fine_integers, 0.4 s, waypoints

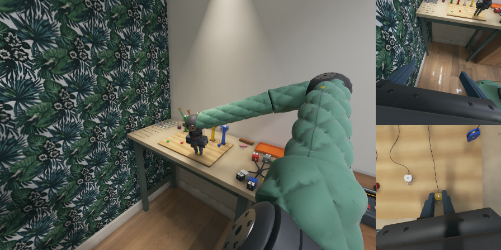R 486 -737 15, 2 -31 -95, -100 -6 0, 19. L 830 -31 197, 1 -76 -65, -99 7 -11, 110. Camera 112 -81 477, 53 -77 -37, -82 -57 0
48631,-73676,1525,21214,-19887,3324,1851,82976,-3112,19680,16208,-18352,8566,11000

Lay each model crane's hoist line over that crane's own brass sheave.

48568,-73524,3805,21214,-19886,3331,0,82987,-3139,19678,16201,-18352,8556,11000
